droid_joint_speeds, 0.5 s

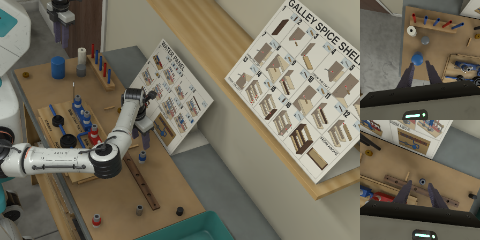R joints 104 35 -102 90 -87 77 -139, 561 -163 129, 22 6 -97, 23 -97 0, 56. L joints 110 67 -93 91 98 -106 43, 451 413 204, 0 0 -100, 30 -95 0, 40. Torso joints 366. Base. Camera -77 -1211 1452, 44 57 -69, 87 -48 15

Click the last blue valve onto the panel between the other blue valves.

[-0.07, 0.04, -0.10, -0.01, -0.06, -0.17, -0.10, 0.57, 0.00, 0.00, 0.00, 0.00, 0.00, 0.00, 0.00, 0.69, -0.001, 0.000, 0.000, 0.000]
